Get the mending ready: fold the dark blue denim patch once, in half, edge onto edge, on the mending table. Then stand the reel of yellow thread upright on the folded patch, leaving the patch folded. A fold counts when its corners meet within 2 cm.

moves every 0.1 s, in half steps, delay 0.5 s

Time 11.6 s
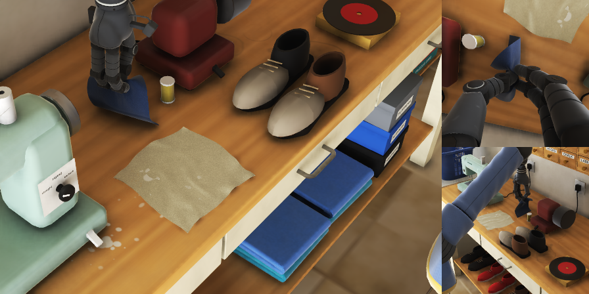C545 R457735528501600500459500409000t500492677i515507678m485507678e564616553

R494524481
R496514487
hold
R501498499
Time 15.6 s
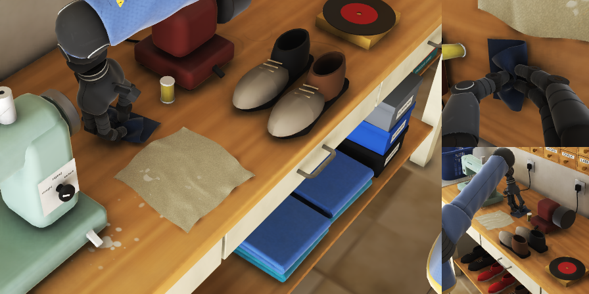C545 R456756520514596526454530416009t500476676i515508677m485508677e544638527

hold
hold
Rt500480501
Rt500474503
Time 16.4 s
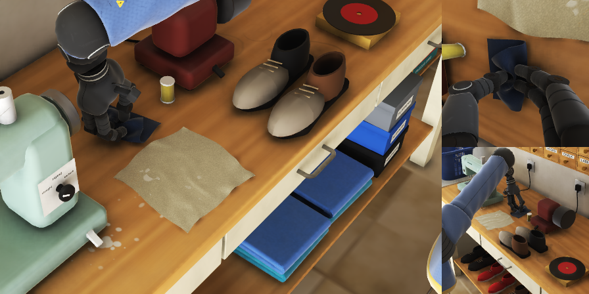C545 R456756520514596526454530416011t500474677i515507676m485507677e544638527

hold
hold
hold
R504494499
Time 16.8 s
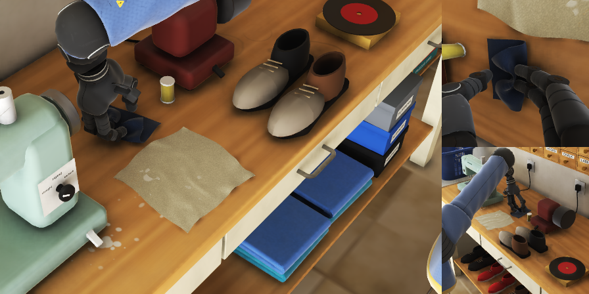C545 R456756520514596526454530416042t500442678i515507676m485507677e544638527

R504488499
R501488499
hold
hold
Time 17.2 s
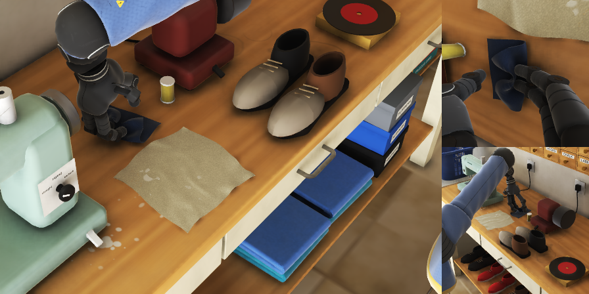C545 R456756520514596526454529416050t500434677i515507676m485507677e544638527

hold
Rt500514500i500498499m500498499
Rt500527500
Rt500522502
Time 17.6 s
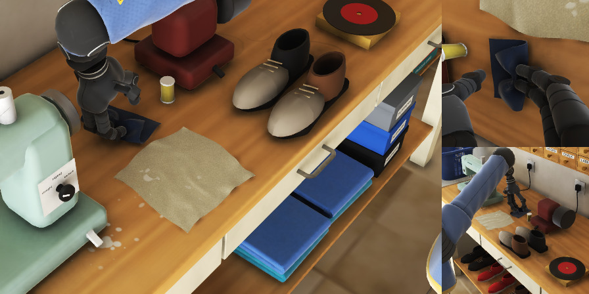C545 R456755520514596526454529416053t500434677i515510678m485510678e545637527

Rt500518501
Rt500517501
Rt500518500
Rt500518499
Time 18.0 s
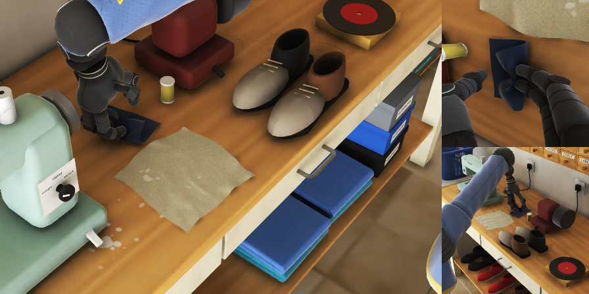C545 R456754520514596526454529416046t500440677i515510677m485509678e545637527

Rt500518498
Rt500516498
hold
Rt500505499
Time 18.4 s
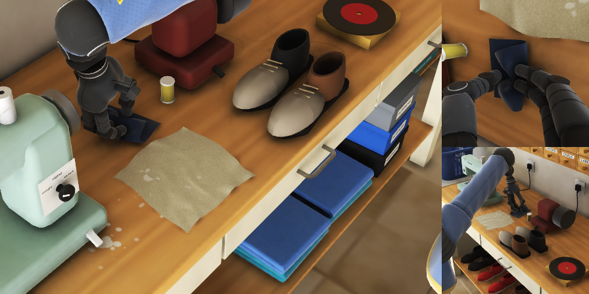C545 R456754520514596526454529416023t500463678i515509677m485508677e545637527

hold
hold
Rt500489500i500510501m500510501
Rt500486500i500511501m500511501
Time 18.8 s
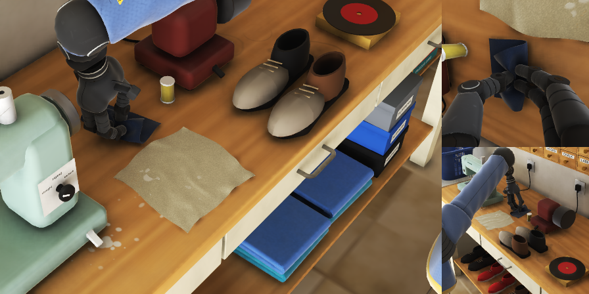C545 R456754520514596526454529416001t500485677i515509677m485508677e545637527

Rt500489500
Rt500496500
Rt500501500
Rm500502500
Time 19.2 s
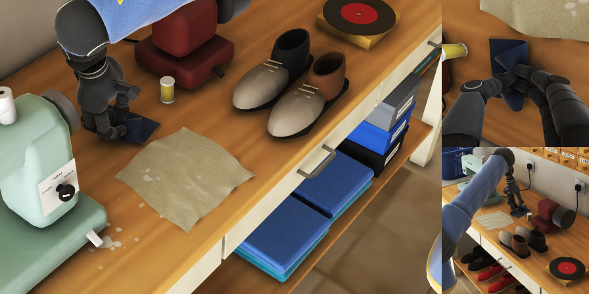C545 R456754520514596526454529416000t500489676i515509677m485508677e545637527

R503496500497500503500
R504494502491500505500e511490530
R505492506485500508500e520480549
R505490506481500512500e526476565
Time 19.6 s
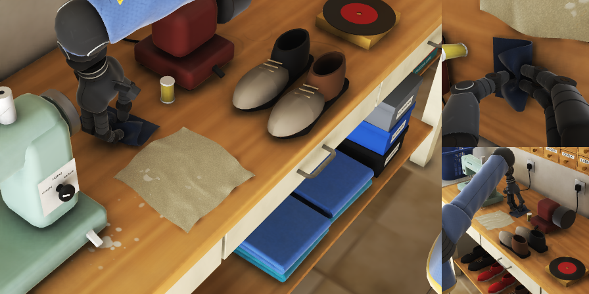C545 R456754520514596526454529416018t500477676i515519678m485518678e545637527

R505490506481500512500
R504490504484500509500
R501492501488500505500
hold
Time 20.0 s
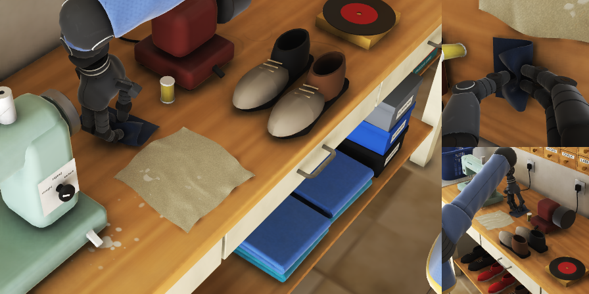C545 R456754520513596523453527416018t500479676i515519678m485520678e546636530

hold
hold
hold
Rt500503500i500496500m500496500
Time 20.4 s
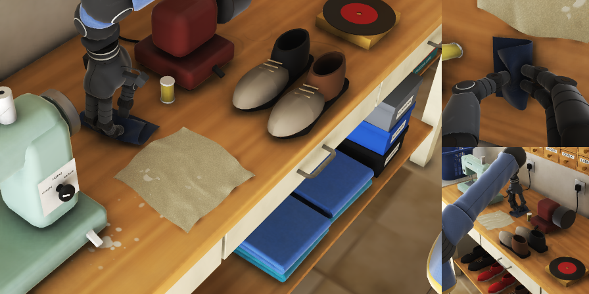C545 R456753521506599512452513413018t500479676i515519678m485520678e552631543

Rt500504500m500495500
Ri500495500
Rt500504500i500495500m500495500
Rt500504500i500495500m500495500
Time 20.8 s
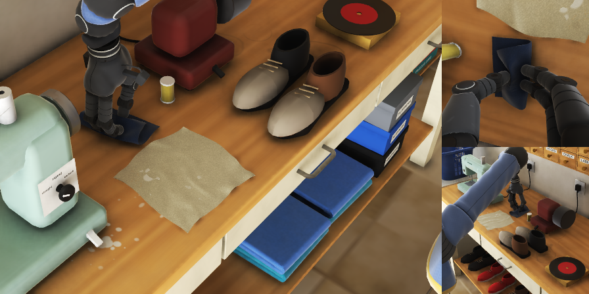C545 R456752521505599509452511413018t500479676i515519678m485520678e553632546

Rt500504500i500495500m500495500
Rt500504500i500495500m500495500
Rt500504500i500495500m500495500
Rt500504500i500495500m500495500
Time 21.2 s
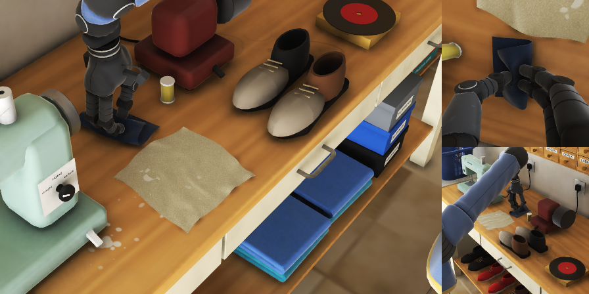C545 R456752521505599509452511413010t500482676i515515678m485516678e553632546

Rt500504500i500495500m500495500
Rt500504500i500495500m500495500
Rt500505500
Rt500501499i500498499m500498499
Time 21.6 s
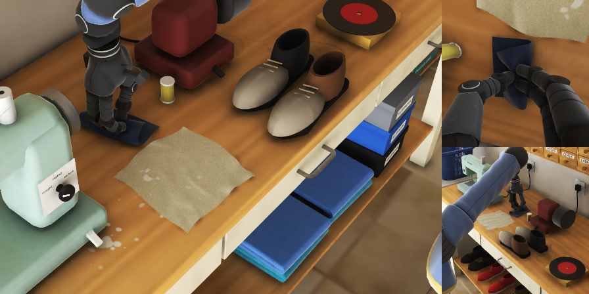C545 R456752521505599509452511413000t500487676i515510678m485510678e553632546

Rt500512494i500490495m500490495
Rt500522489i500481491m500481491
Rt500529484i500476488m500476488
hold
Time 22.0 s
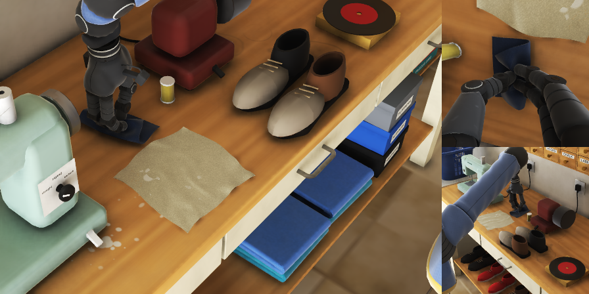C545 R456752521505599509452511413000t500489677i515506679m485507679e553632546

hold
R503490500499500501500i500477488
R505484503496500504500
R508484506494500503500
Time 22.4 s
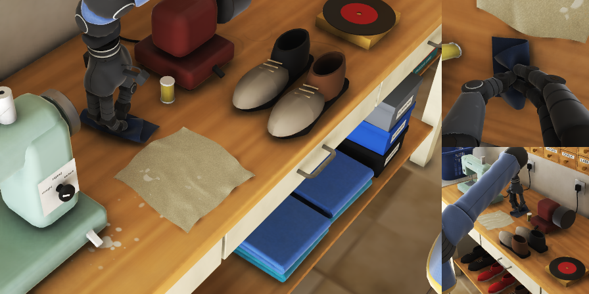C545 R456752521505599509452511413000t500490677i515505679m485505679e553632546

R511488509494500503500
R511492512
R509496513497500503500
R507498507
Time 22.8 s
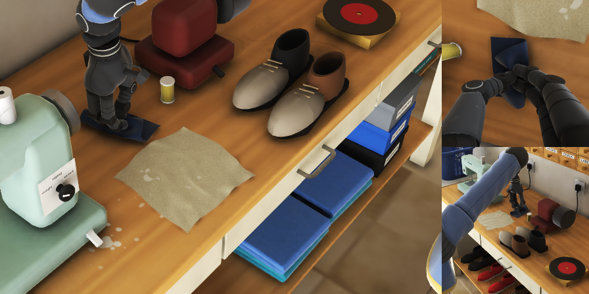C545 R456751521504600509452510413000t500490677i515505679m485505679e553631546

hold
hold
hold
hold
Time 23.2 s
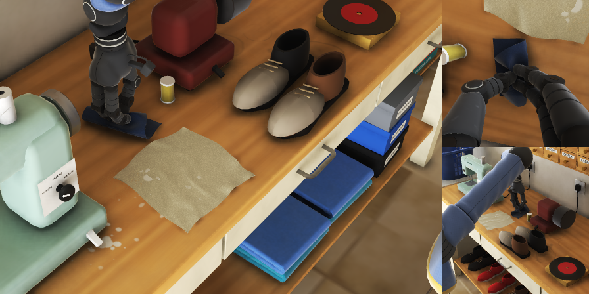C545 R458750523503600505452506413000t500490677i515505679m485505679e556630552

R501498499
R501498499501500499500
R504500499507496496500
R504502499513492494500
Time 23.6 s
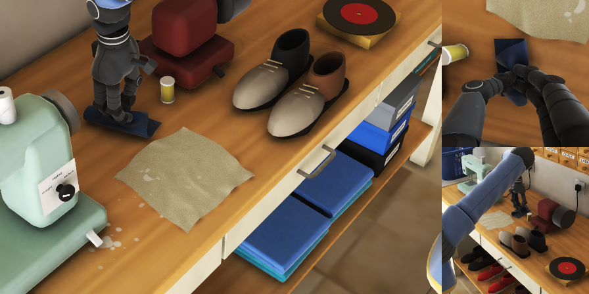C545 R459750524502600504452505413000t500490677i515505679m485505679e557630554

R503504497519490491500
R503504497520488490500
R502506493512492495500
R500508492497496503500
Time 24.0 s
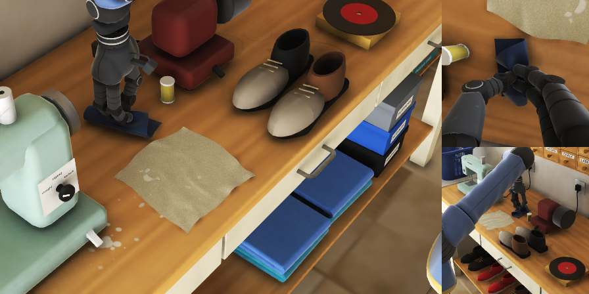C545 R459750524503600505452506413000t500490677i515505679m485505679e557630554

R499512493487498506500
R499512493484500506500
R498508491488500505500
R499506493493500504500
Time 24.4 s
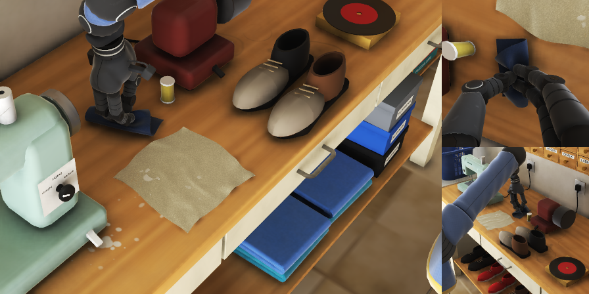C545 R459751525508598517459519411000t500490677i515505679m485505679e553629543

R502508493493500504500
R502508496494500503500
R501508499494500503500
R500510497e500512508
